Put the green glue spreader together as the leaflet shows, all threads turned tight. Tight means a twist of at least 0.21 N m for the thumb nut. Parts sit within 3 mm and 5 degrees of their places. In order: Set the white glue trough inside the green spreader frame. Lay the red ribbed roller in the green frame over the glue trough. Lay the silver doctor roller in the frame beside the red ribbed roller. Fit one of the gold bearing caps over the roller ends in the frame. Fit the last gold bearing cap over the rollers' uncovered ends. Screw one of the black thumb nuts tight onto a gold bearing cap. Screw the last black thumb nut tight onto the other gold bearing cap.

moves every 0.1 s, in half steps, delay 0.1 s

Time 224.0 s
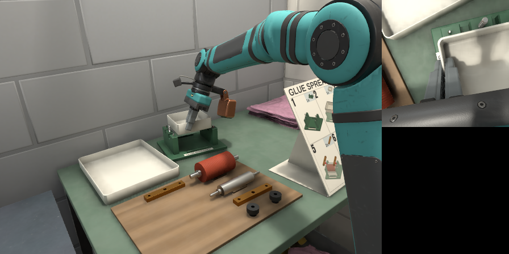C521 R489591476461591484464501593003

R500560496
R501554498
R501546498
R501530498
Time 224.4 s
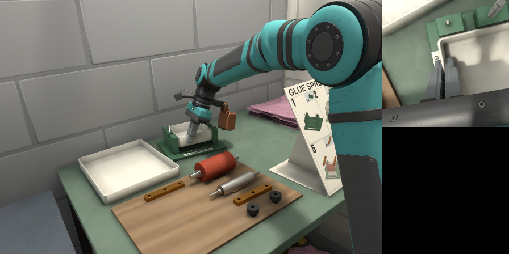C521 R489601475461591484464501593003

R499516497
R499504497
hold
hold
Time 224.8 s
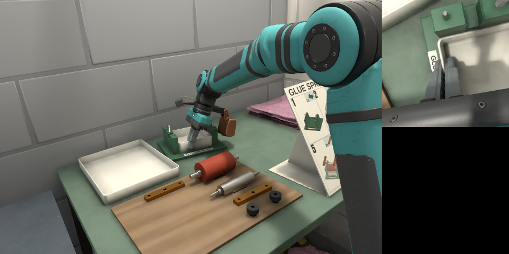C521 R489605475461591485464500593003

R501498498498500499513
hold
hold
hold
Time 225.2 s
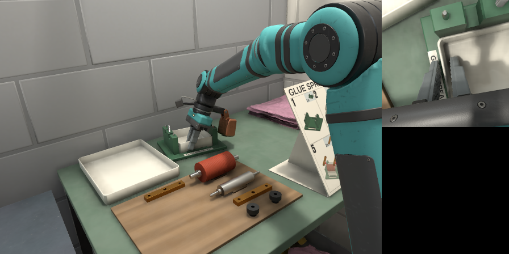C521 R489605476461591484464501593016

R499494497
R501482498503500495500
R504464495505498489540
R516438474511496481540
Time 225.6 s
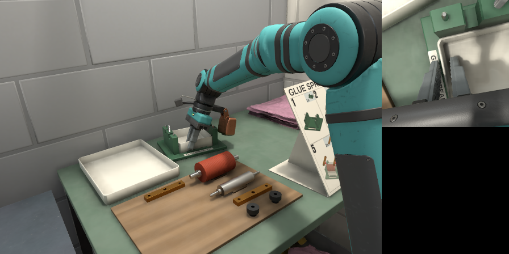C521 R490601475465592485464501593016

R528424449514492474540
R541430415518488471540
R551448391515484472540
R557462377514480476540
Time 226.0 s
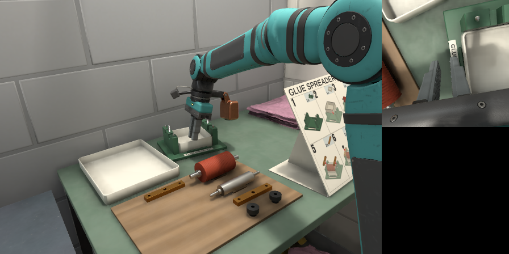C521 R497590460482598493457498590043

R561468374513480475540
R558472375511480474524
R555480384509482475500
R538500418506486483500
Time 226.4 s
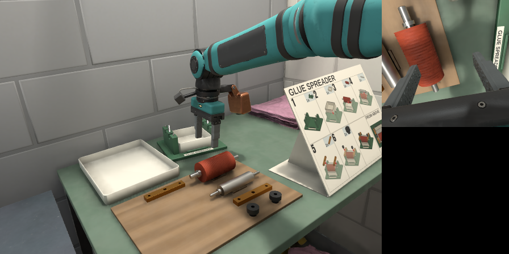C521 R508586438497600499446499584078

R522518455
R507522486
hold
hold
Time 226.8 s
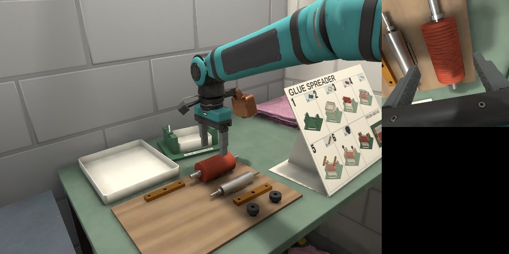C521 R509589435500600499444500583078

hold
R501508496
R501522498
R501542498
R501556498
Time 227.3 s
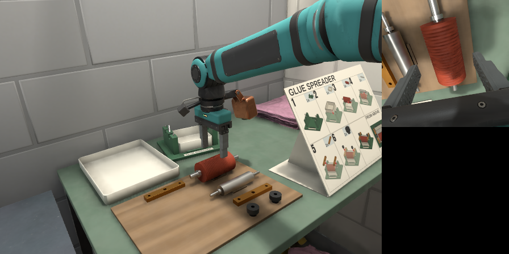C521 R509593435500600499444500583078

R501558498
R502552497
R501538498
R499524497
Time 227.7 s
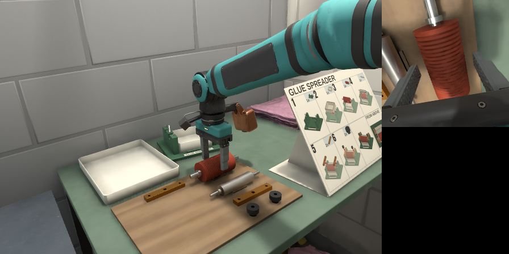C521 R509603435500600499444500583078

R499510497
R501502498
hold
R501498498503500499460
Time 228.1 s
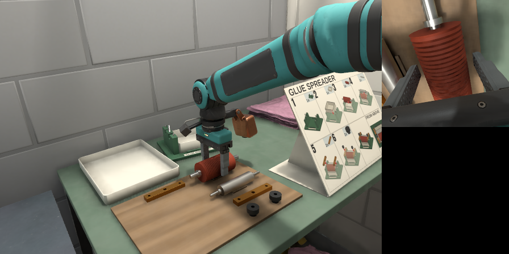C521 R509604435500600499444500583078

R501498498503500499460
R499498497500500500460
R501498498500500500490
R501498498500500500490
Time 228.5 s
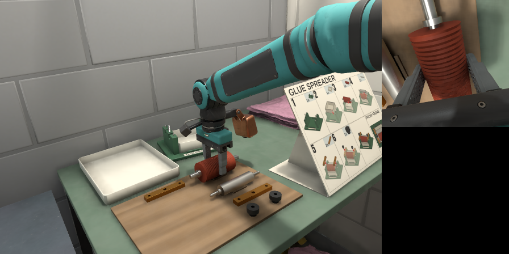C521 R509604435500600500444500583060

R501498498500500500490
hold
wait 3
R501480498
R499460502
